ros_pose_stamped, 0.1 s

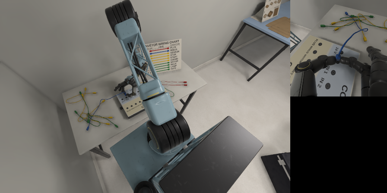R 553 -50 88, -17 71 -68, 97 24 0, 7, tips 0 -18 157, 30 93 177, 0 12 160, -30 93 177. Base. Head -37 58. Camera -5 162 969, 43 -32 -85, -60 -80 0
pose: {position: {x: 0.5528, y: -0.0499, z: 0.0882}, orientation: {x: -0.567, y: -0.721, z: -0.246, w: 0.314}}
gripper: {position: 0.0073}
thumb: {thumb_x: 0.0000, thumb_y: -0.0182, thumb_z: 0.1567}
index: {index_x: 0.0303, index_y: 0.0933, index_z: 0.1771}
middle: {middle_x: 0.0000, middle_y: 0.0125, middle_z: 0.1599}
ring: {ring_x: -0.0303, ring_y: 0.0931, ring_z: 0.1771}
base: {forward: 0.0000, left: 0.0000, turn_left: 0.000}
head: {pan: -0.646, tilt: 1.009}

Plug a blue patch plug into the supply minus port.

pose: {position: {x: 0.5561, y: -0.0523, z: 0.0840}, orientation: {x: -0.567, y: -0.721, z: -0.246, w: 0.313}}
gripper: {position: 0.0000}
thumb: {thumb_x: 0.0000, thumb_y: -0.0120, thumb_z: 0.1536}
index: {index_x: 0.0303, index_y: 0.0934, index_z: 0.1775}
middle: {middle_x: 0.0000, middle_y: 0.0036, middle_z: 0.1554}
ring: {ring_x: -0.0303, ring_y: 0.0927, ring_z: 0.1773}
